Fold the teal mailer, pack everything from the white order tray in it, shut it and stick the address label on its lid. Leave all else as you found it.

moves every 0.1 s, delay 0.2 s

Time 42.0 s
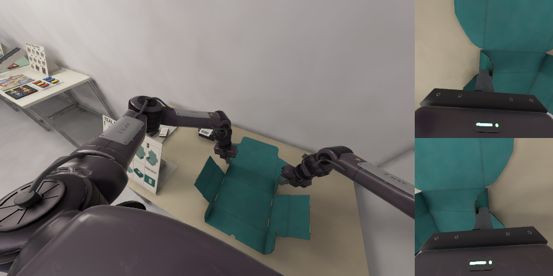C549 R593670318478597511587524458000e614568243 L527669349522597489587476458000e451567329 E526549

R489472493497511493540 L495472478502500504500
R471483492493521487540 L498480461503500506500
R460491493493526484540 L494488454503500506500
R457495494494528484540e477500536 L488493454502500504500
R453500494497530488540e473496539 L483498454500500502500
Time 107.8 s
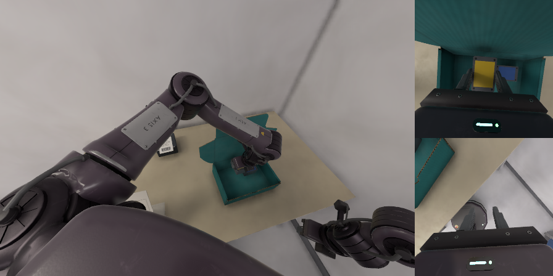C549 R585648263509598518590500456040e625553200 L538656336489593534596501530050e485548322 E526549

hold
hold
hold
hold
L496500500
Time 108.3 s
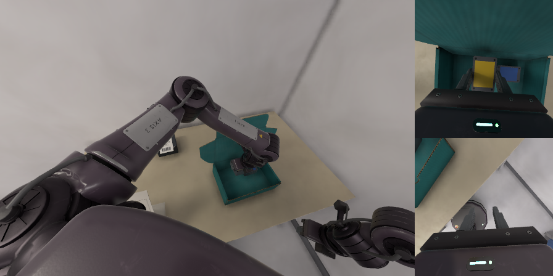C549 R586648263509598518590500456040e625553200 L538658336489593534596500529050e485551322 E526549

hold
hold
hold
L499510500
L499521500
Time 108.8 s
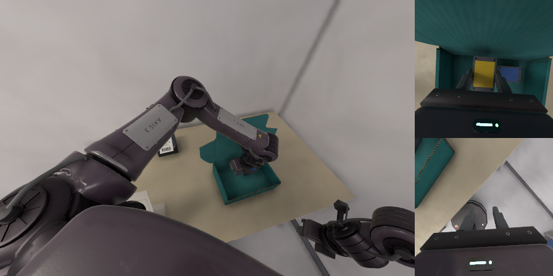C549 R586648263509598518590500456040e626553200 L537658336489593534596500529050e485551322 E526549

L499526500
L499526499
L499523499
L499519499500500500514
L498510499500500500513
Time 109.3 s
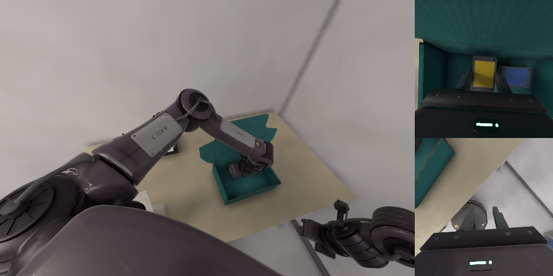C549 R586648263509598518590500456040e625553200 L537670336489593534596500530050e487558321 E526549

hold
hold
hold
hold
hold
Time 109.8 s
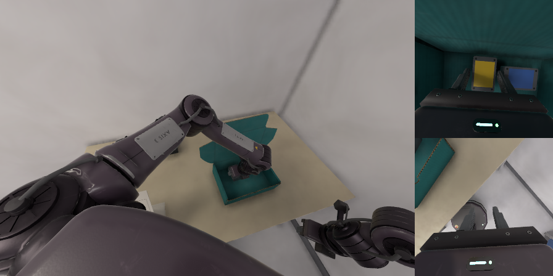C549 R586648263509598518590500456040e625553200 L537674336489593534596500530063e488562320 E526549

hold
L499489499
L499476497
L499463495
L495455492499500500500
L483457485497500499500
L469466478494500498500
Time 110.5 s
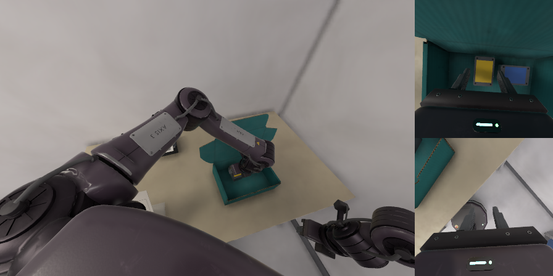C549 R586648263509598518590500456040e625553200 L537665335489593534596500530063e486556321 E526549

L455481472491500497500
L445493468489500497500
L441499466488500497500
L441501466488500497500e438500505
L440501468488500497500e434500498
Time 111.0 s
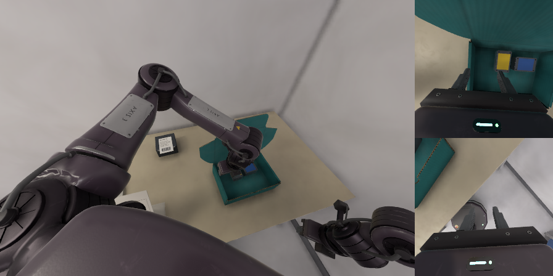C549 R586648263509598518590500456040e625553200 L519650323494597523596500529063e464546329 E526549

L438501474489500497506e426501491
L436500486492500498500
L434500499494500499500
L436501511
L439500519e428516450
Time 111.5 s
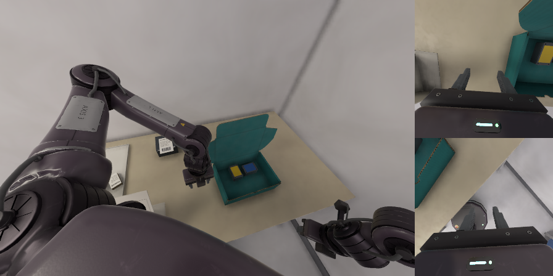C549 R586648263509598518590500456040e626553200 L487650310499600504596500529063e425546326 E526549

L440500523499500500500e439520445
L438501523
L438500520
L436500515
L435501508501501501500e477504448
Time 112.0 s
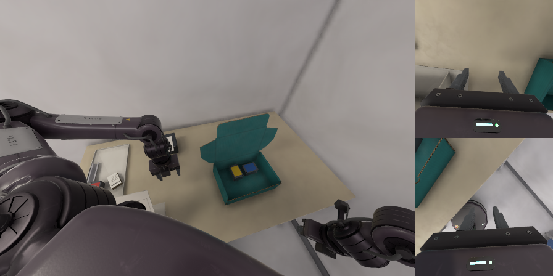C549 R586647264509598518590500456040e626553200 L453650320501600499596500529069e388553298 E526549

L435501502501502501500
L435501496500502501500
L436501491500502500500e493492459
L436502487500503501500
L436502486501503501500
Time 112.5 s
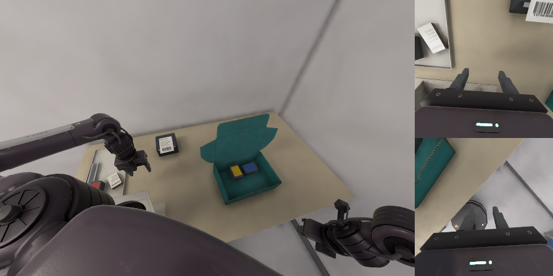C549 R586647264509598518590500456040e627553200 L418650324500600500596500527069e377556269 E526549

L437502486501503500500
L438502486e501495479
L443504488500502501500e501499488
L450507489500502501500
L458512491
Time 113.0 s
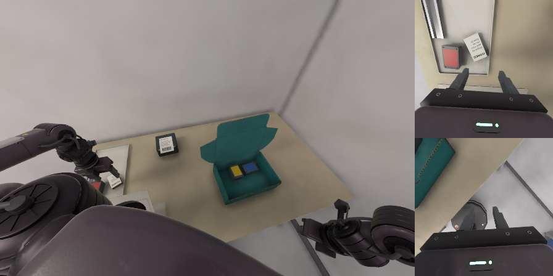C549 R586647264509598518590500456040e627553200 L383652317501600500597499522069e376551251 E526549

L465516494500501500500
L474517497
L483516499
L492510500501500501500
hold
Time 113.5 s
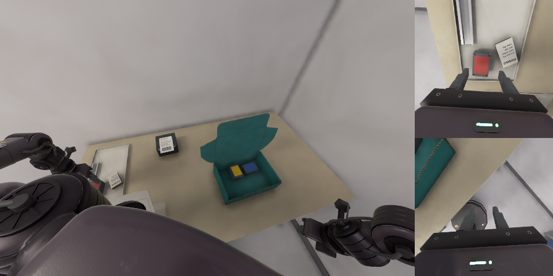C549 R587647264509598518590500456040e627553200 L361659314501600499598499520069e376550253 E526549

hold
L501498498
hold
hold
L502500499
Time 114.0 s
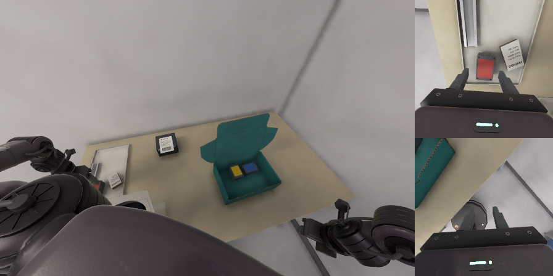C549 R587647264509598518590500456040e627553200 L358661314500600500598500520069e376551254 E526549

hold
L502499499
hold
hold
hold
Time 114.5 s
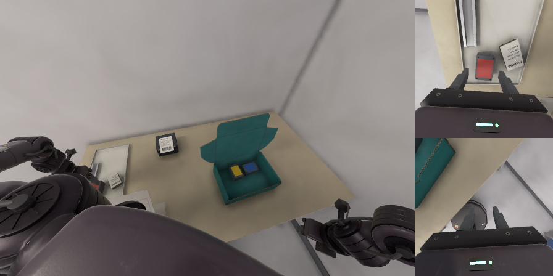C549 R587647264509598518590500456040e627553200 L359662314500600500598500520069e376551254 E526549

L501506498500501500500e500506502
L502514499500502500500
L502519500
L501520499
L501518499
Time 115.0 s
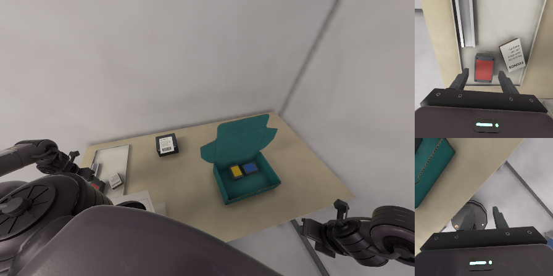C549 R586648264509598518590500456040e627553201 L359667314500600500598500518069e376553256 E526549

L501514499
L501507499
hold
hold
L501499498500501500460
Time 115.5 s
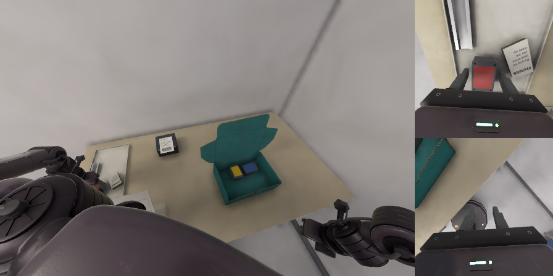C549 R587648264509598518590500456040e627553200 L360675314500600500598500518069e376555260 E526549

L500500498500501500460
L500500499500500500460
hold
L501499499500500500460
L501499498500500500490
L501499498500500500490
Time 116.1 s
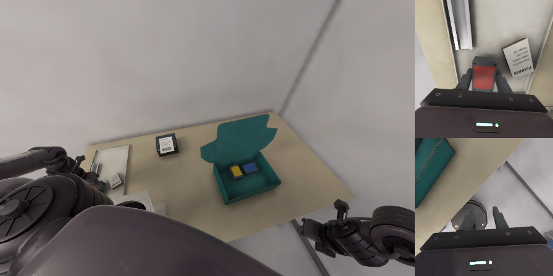C549 R587648264509598518590500456040e627553200 L360675314500600500598500517051e376555261 E526549

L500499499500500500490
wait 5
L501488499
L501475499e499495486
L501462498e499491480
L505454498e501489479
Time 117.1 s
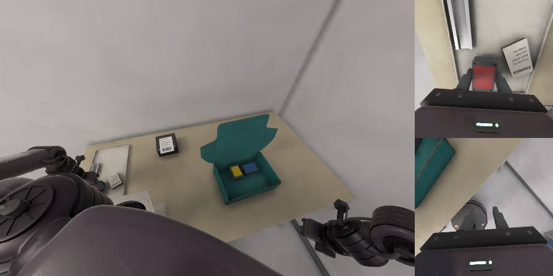C549 R587648264509598518590499456040e627553200 L360673314500600500598500517050e376555260 E526549

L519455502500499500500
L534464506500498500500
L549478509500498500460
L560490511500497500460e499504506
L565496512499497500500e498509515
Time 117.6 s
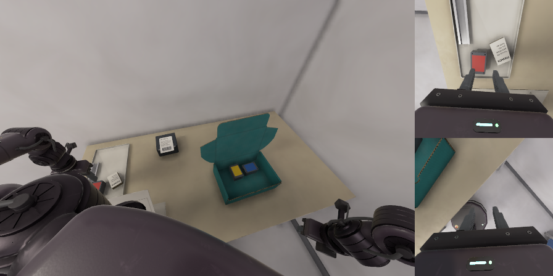C549 R587647264509598518590500456040e627553201 L367651316500600501598500519040e376549250 E526549

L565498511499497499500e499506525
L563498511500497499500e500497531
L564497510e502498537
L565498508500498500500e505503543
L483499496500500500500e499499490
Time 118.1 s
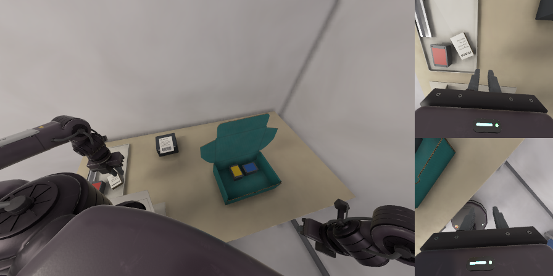C549 R586647264509598518590500456040e627553200 L401648322500600500597500524011e376551259 E526549

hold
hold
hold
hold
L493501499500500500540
